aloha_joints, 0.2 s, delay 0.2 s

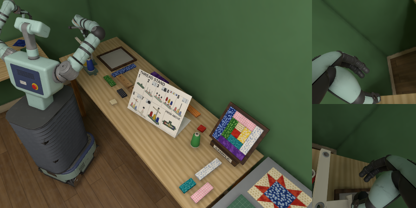R joints 127 50 -95 96 -112 69 -141, 569 -22 262, 0 -2 -100, 94 34 0, 42, tips 5 12 104, 20 67 105, 5 67 105. L joints 48 85 3 88 115 -112 47, 520 491 305, -2 1 -100, -100 -2 2, 40, tips 13 -13 105, 20 -65 105, 6 -66 105. Torso joints 174. Base. Camera -812 -1188 1287, 64 26 -72, 38 -93 1
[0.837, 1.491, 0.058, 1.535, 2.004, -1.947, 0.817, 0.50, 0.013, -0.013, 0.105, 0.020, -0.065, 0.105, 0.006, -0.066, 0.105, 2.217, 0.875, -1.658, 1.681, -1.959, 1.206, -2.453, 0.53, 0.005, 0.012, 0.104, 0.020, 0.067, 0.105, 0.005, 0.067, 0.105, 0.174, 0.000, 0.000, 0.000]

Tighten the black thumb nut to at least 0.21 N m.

[0.838, 1.493, 0.058, 1.538, 2.006, -1.947, 0.819, 0.51, 0.013, -0.012, 0.105, 0.020, -0.066, 0.105, 0.006, -0.066, 0.105, 2.218, 0.950, -1.659, 1.765, -1.973, 1.198, -2.442, 0.19, 0.010, 0.035, 0.099, 0.020, 0.066, 0.105, 0.005, 0.066, 0.105, 0.174, 0.000, 0.000, 0.000]
